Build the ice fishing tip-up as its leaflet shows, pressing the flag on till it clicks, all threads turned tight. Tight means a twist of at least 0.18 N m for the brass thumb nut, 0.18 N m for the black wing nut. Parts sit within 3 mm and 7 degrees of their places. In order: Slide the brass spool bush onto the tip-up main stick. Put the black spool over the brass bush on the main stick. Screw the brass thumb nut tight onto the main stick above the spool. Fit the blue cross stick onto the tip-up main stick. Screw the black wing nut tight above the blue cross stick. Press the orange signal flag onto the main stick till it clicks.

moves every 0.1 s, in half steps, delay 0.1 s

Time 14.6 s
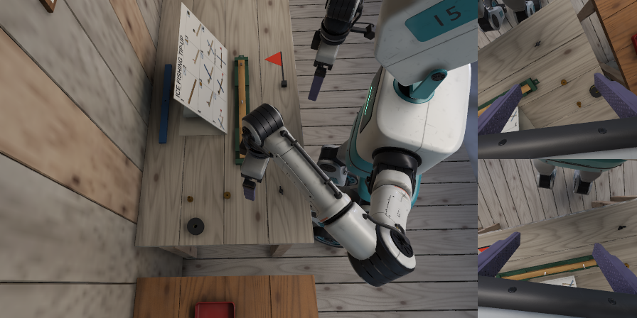C567 R552692393500600500466500406128e584638460 L506691318500600500466500406128e554637262

hold
L507496513
L516490533
L526488553
L535490569e490480534
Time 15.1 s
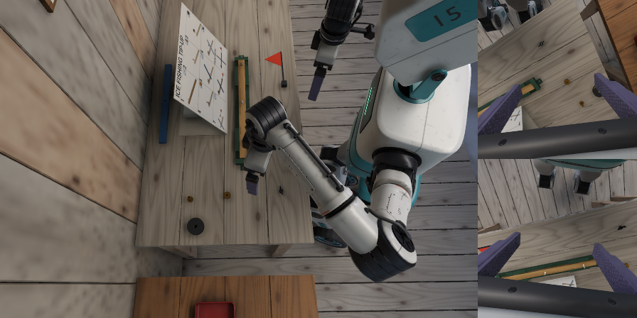C567 R552692393500600500466500406128e584638460 L508690323500600500466500406128e554635264

L541494577e473494532
L542500578e467498533
L535508569e471500531
L529514553e473506524
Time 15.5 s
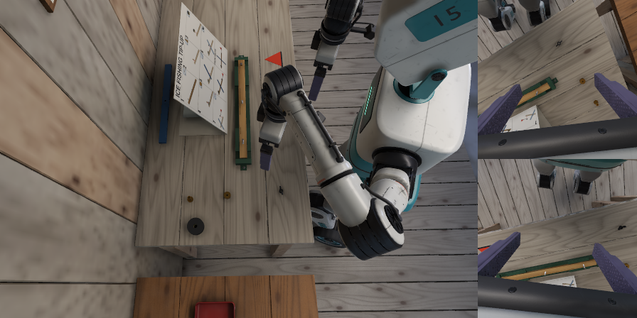C567 R552692393500600500466500406128e584638460 L517689340500600499466499406128e550632272

L518514532e479508512
hold
L500502503
L500500500
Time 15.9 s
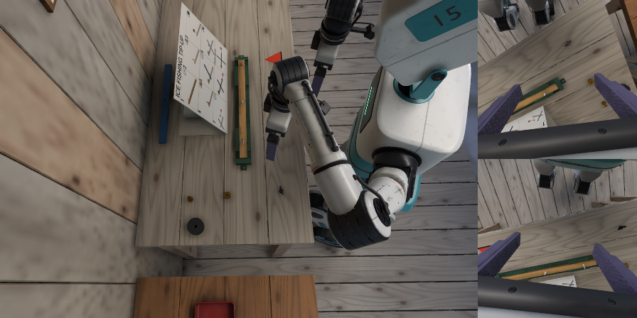C567 R552692393500600500466500406128e584638460 L520691346500600500466499406128e546633276

hold
B500500503
B501500510
B502500521
B503500531
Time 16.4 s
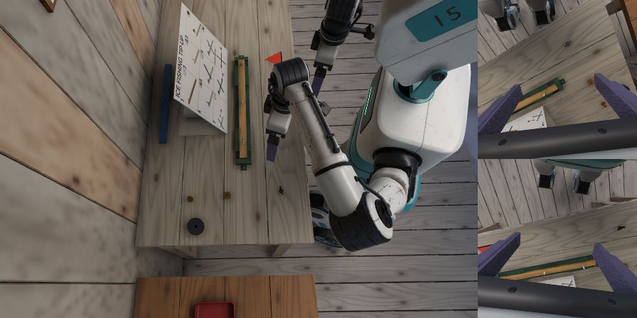C567 R552692392500600500467500406128e583638459 L520691344500600500467500406128e547633275

R499500498 B503500541
B504500549
L500500497 B504500557
B505501564
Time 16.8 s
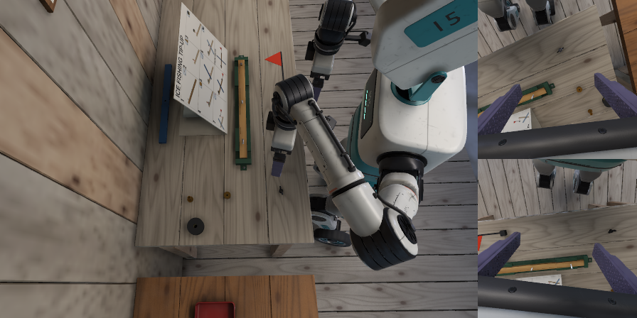C567 R547692384500600500479500402128e570638454 L521691333500600500479500402128e556633267

B506501569
R500500497 B506500573
B506500576
B506500578
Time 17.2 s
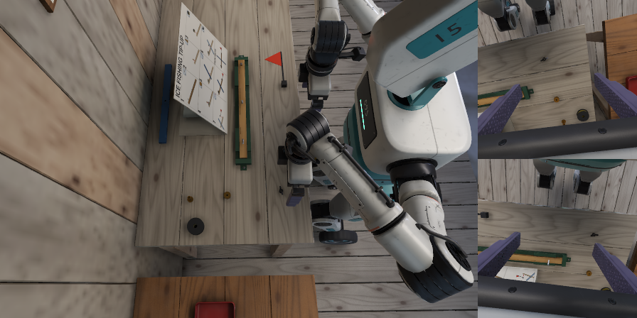C567 R541692368500600500500500400128e549638442 L527691312500600500499500400128e576633256

B506501578
B506501576
B506500573
B505500570
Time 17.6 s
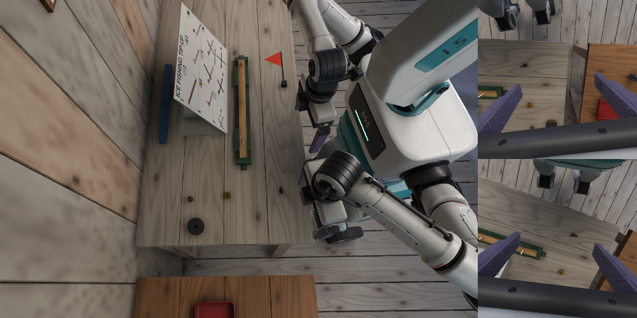C567 R540692349500600500523500403128e529638423 L539691292500600500523500403128e600633248

B505500564
B505500557
B504500549
R498500501 B503501541
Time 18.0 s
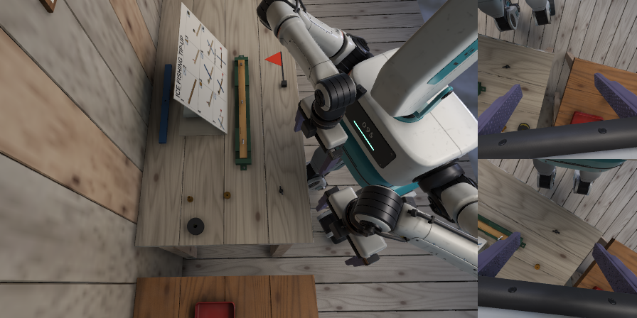C567 R541692334500600500542500409128e517638404 L552691278500600500542500409128e620633247

B502501532
L498500501 B502500522
B501499511
R498500504
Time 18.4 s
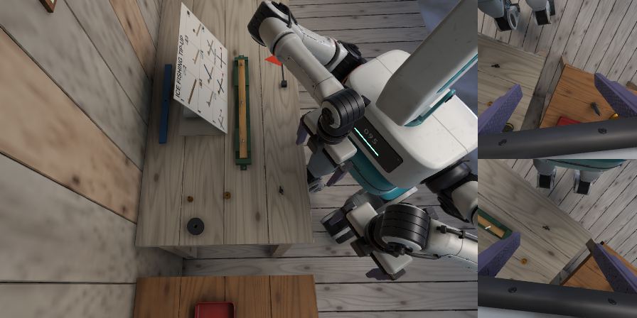C567 R544692326500600500551500414128e512638393 L560691271500600500551500414128e631633248

R500500503
hold
hold
hold
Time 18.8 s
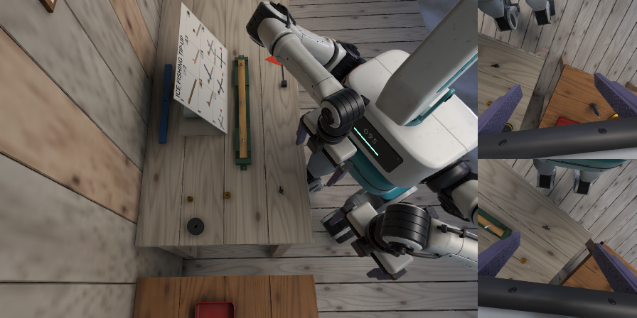C567 R544692327500600500552500414128e511638393 L560691271500600500552500414128e631633248

hold
R474508499500518497460
R449518497502538496460
R432538498503554493460
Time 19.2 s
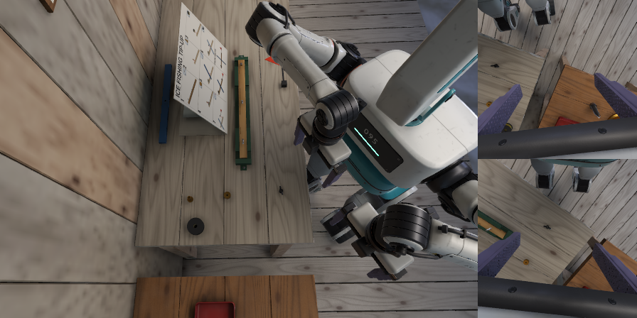C567 R540693326501600500543500410126e511639394 L560691271500600500552500414128e631633248

R426556497501564492460
R425566495501568492460e478526524
R424568493501570492460e480524524
R421564493500570493460
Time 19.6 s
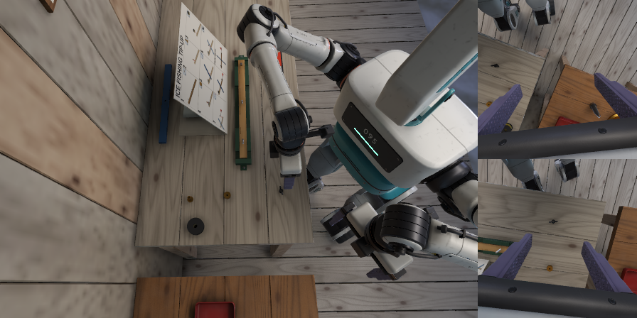C567 R524706325508600500496500400088e506644398 L560691271500600500552500414128e631633248

R421562493497568492464
R418560492495568494500
R414556493494568495500
R411552493494570495500e488524521
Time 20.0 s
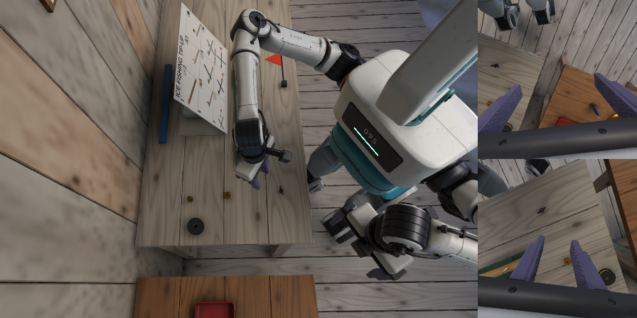C567 R505720323512599492445501417046e501652403 L560691271500600500552500414128e631633248

R408548492494570495500e492520516
R407546491492568496500
R405544492492568499500
R402542494492570499500
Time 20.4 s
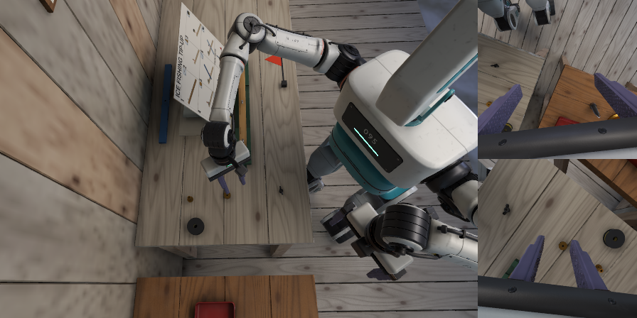C567 R485731322510598481410501457046e498657406 L560691271500600500552500414128e631633248

R401540493490570500500
R401542493490568503500
R402544494491568504500e495512486
R403546496491570504500
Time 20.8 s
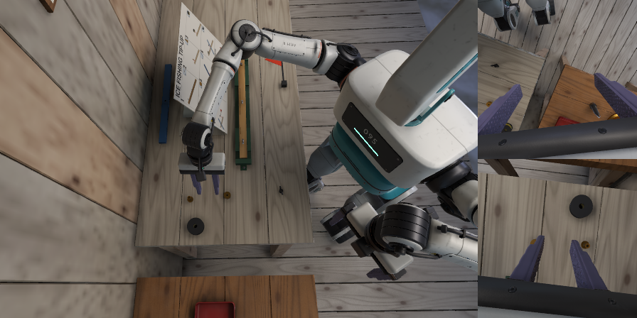C567 R463740320498596472400500509046e496663406 L560691271500600500552500414128e631633248

R410550496491566504500
R436546497494552505500
R464538499495536504500
R486522498497520502500e496514498
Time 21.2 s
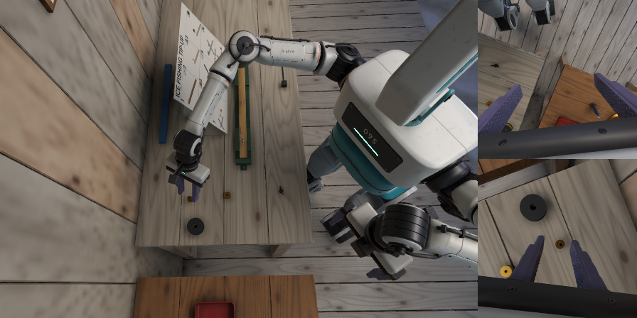C567 R446751320484594472414500551046e495667401 L560691271500600500552500414128e631633248

R496512498500508503500e497514502
hold
R500502500500500500500
R500498500
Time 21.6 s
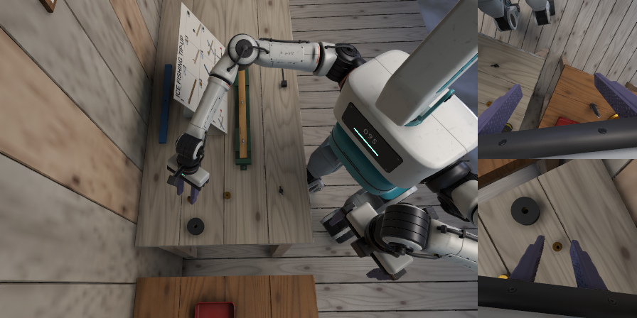C567 R445753319481594472418500557046e494669401 L560691271500600500552500414128e631633248

hold
hold
hold
R499520506
R499540508
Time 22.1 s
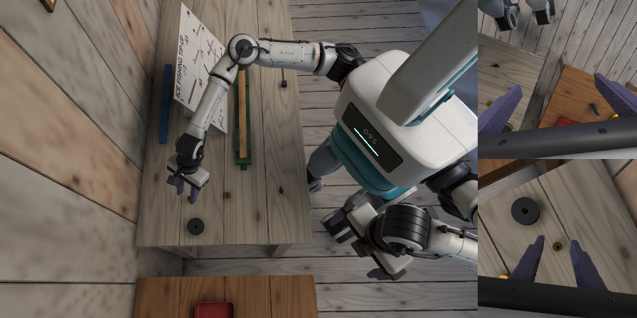C567 R445753319481594472417500556046e494669401 L560691271500600500552500414128e631633248

R499548508
R500542503
R500532500
R500520500
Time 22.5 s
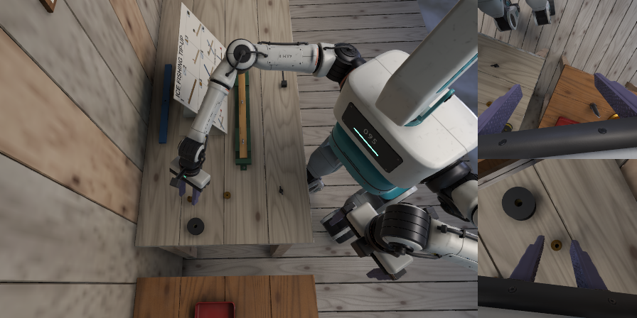C567 R445763321481594472417500556046e493674401 L560691271500600500552500414128e631633248

R500508500
R500502500
hold
R500500500500500500460
R500500500500500500460
R500500500500500500460
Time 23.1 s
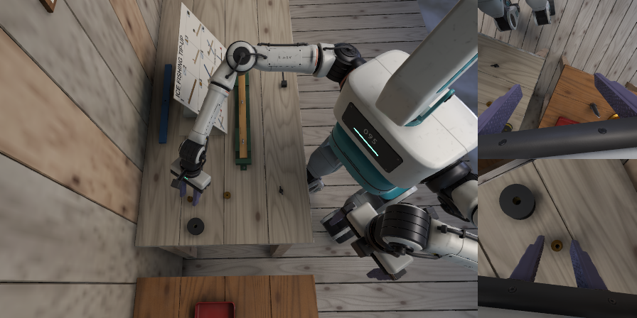C567 R445765321481594472417500556046e493675401 L560691271500600500552500414128e631633248

hold
R500500500500500500460
R500500500500500500477
hold
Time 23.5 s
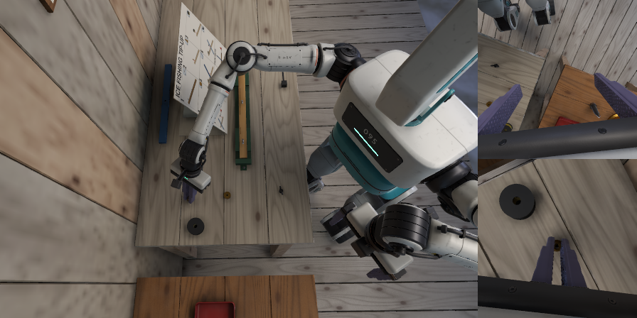C567 R445765321481594472417500556011e493675401 L560691271500600500552500414128e631633248

hold
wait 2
R501474502500496500500
R505446504500492500500
R518430519500482500500
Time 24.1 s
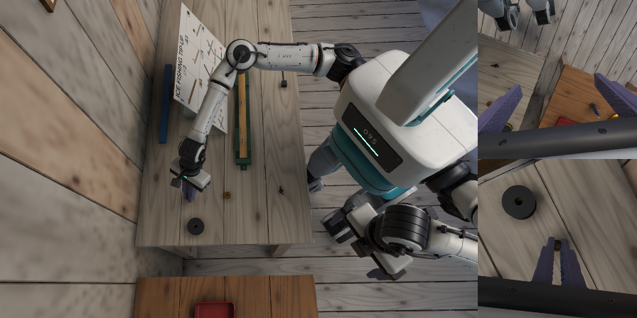C567 R445761321481594471416500555011e493674401 L560691271500600500552500414128e631633248

R534430540500474500500
R547440558500470500500
R555456569500470497500e517478589
R560470573500470497500e521490591
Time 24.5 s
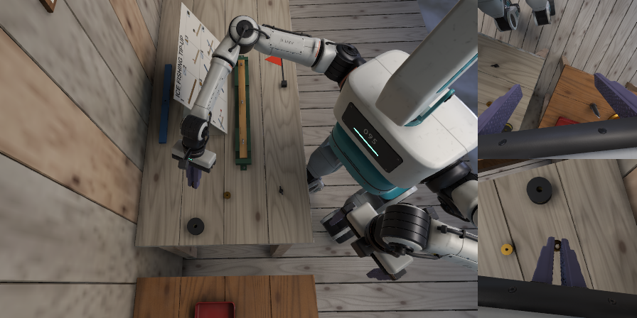C567 R453747331486594468407499538011e495667415 L560691271500600500552500414128e631633248

R562480576500470497500e527500592
R565488579502470499500
R565492579502470499500
R563496580500470497500
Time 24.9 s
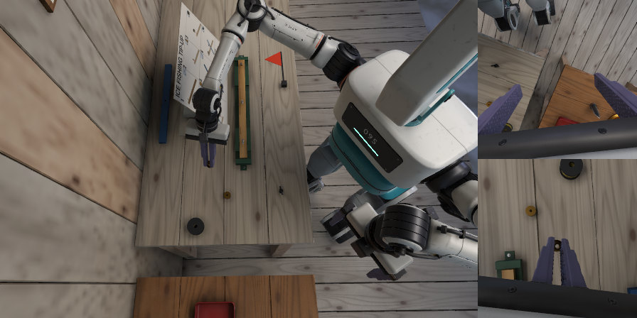C567 R467743348493594466401499516011e501667436 L560691271500600500552500414128e631633248

R563498580500468497500
R565502579502468499500
R563506578503470498500
R549508561503478498500
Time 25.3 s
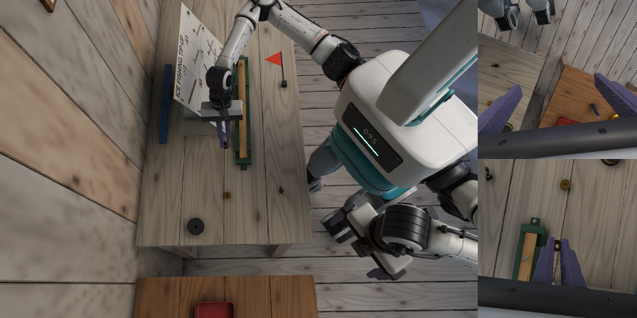C567 R480742365501594465400499493011e511674455 L560691271500600500552500414128e631633248

R533510543500484497500
R519510523502490499500
R507506510502496499500
R501504502
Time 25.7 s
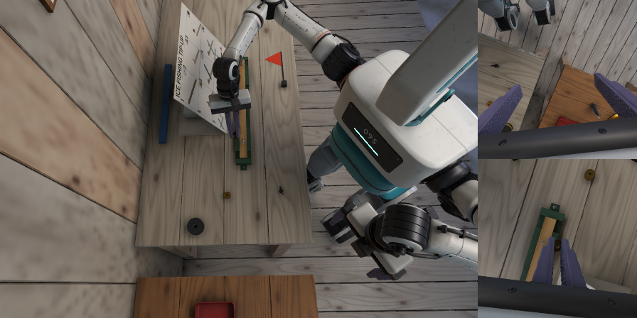C567 R487744373506594466402500482011e517681463 L560691271500600500552500414128e631633248

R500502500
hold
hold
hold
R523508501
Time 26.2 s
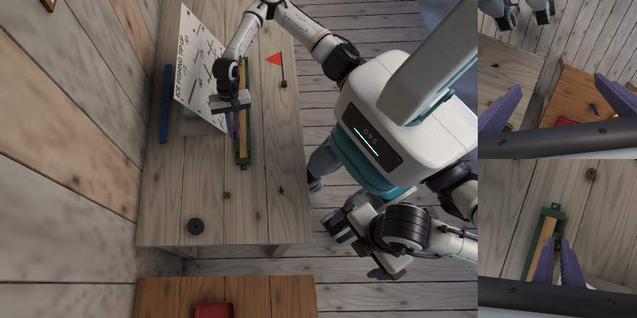C567 R487744373506594467402500482011e517681463 L560691271500600500552500414128e631633248

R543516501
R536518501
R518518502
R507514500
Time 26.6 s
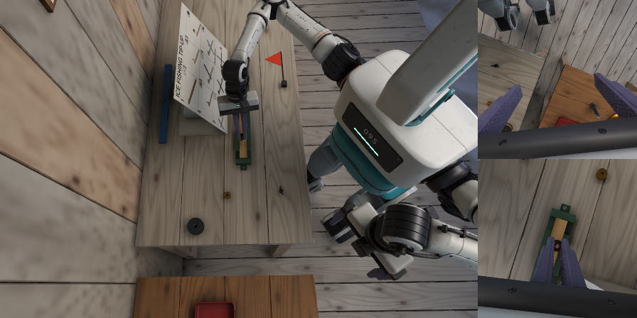C567 R493747374506594466402500482011e519683465 L560691271500600500552500414128e631633248

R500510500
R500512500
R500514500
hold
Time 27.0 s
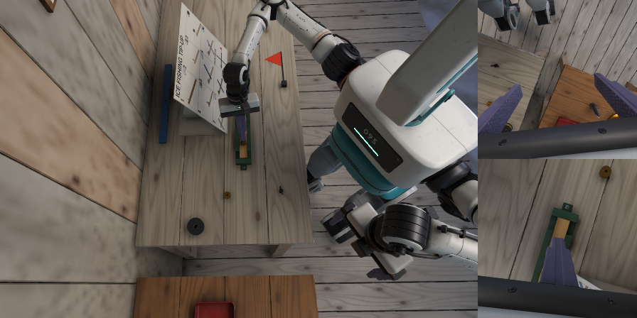C567 R494750374506594467402500482000e519684465 L560691271500600500552500414128e631633248

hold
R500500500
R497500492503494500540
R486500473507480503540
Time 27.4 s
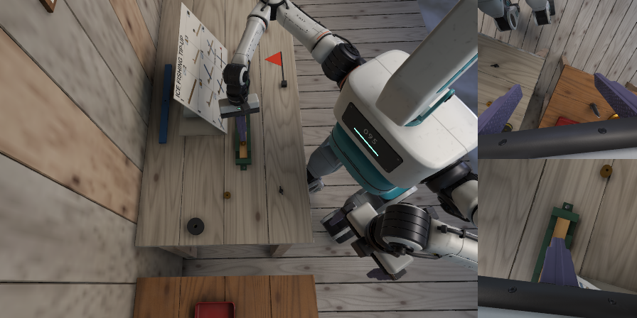C567 R494751374506594467402500482000e519684465 L560691271500600500552500414128e631633248

R473498453512466503540
R463498435517454507540
R458498424520444510540
R457500420518442512540
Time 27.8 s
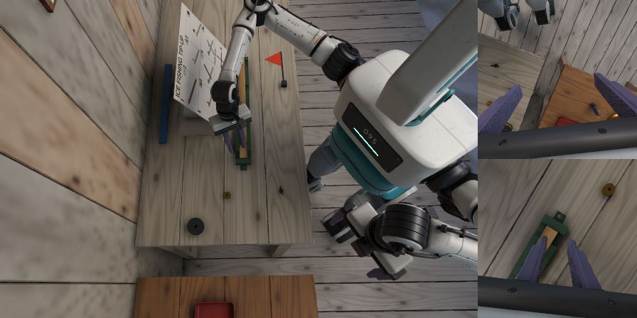C567 R487751362510597480411500454047e507674449 L560691271500600500552500414128e631633248

R456500418517442513529e455468365
R453500418514442517500
R450500417512442521500
R449500419511442522500
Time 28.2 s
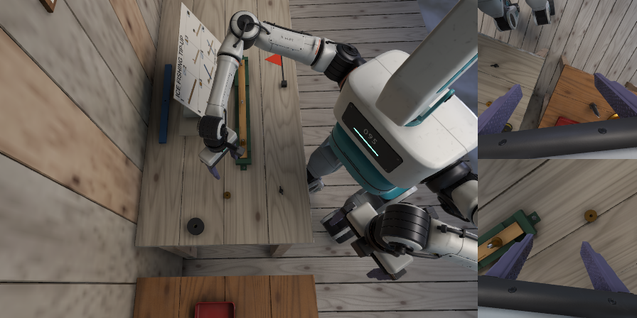C567 R477751344506600497441501420084e496668419 L560691271500600500552500414128e631633248

R448500417508442521500
R446500415506442523500
R445500414505442524500
R447500413500442524500e512508425
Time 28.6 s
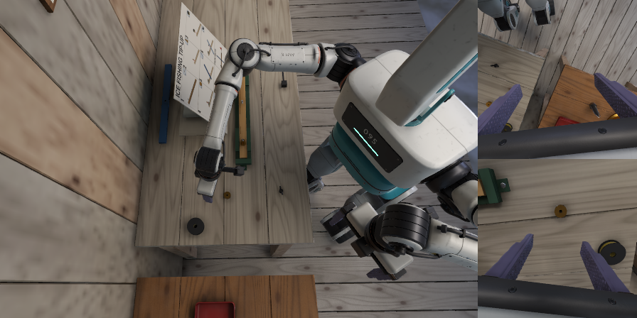C567 R466751325490600503482501402084e495669396 L560691271500600500552500414128e631633248

R446502411498442524500e514510438
R444502409496442525500
R450504417495446524500
R463506438494458519500
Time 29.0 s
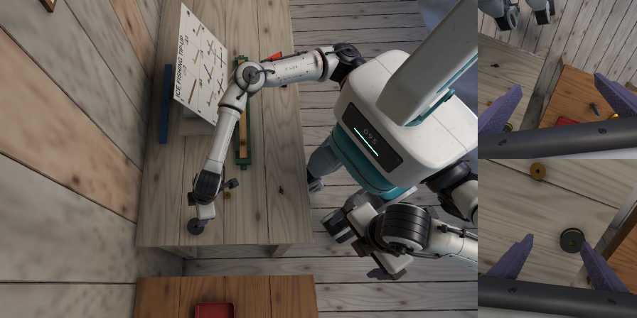C567 R455752305475597494526500403084e498672380 L560691271500600500552500414128e631633248

R475506459494474512500
R486504481495486506500
R493504493
hold
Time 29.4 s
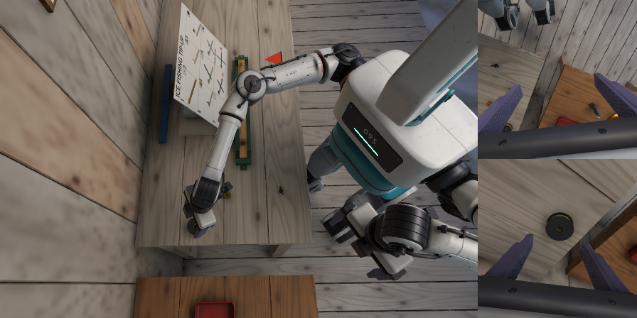C567 R451753297470594486543500410084e499676375 L560691271500600500552500414128e631633248

hold
hold
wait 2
R502522499
R502546496
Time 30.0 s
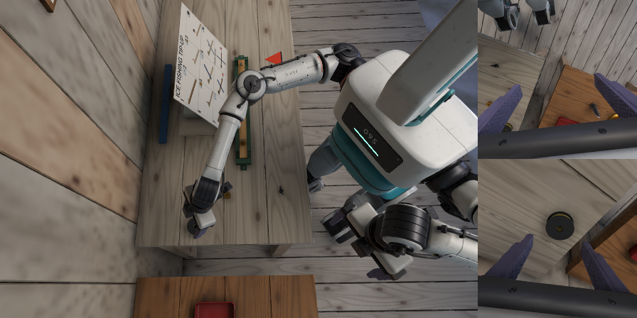C567 R451753297469594485543500410084e499676376 L560691271500600500552500414128e631633248

R502554496
R499548498
R500536500
R500522500
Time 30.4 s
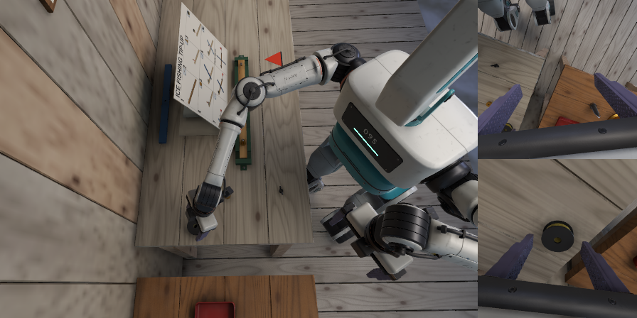C567 R451763296470594485543500410084e499682374 L560691271500600500552500414128e631633248

R501510502
hold
R498500501
R497500500501500502460
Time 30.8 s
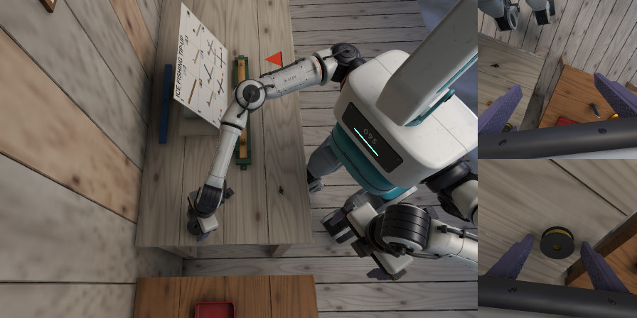C567 R451767296470594485543500410084e499683374 L560691271500600500552500414128e631633248

R500500500500500500460
R502500499500500500460
R500500500
R500500500500500500460
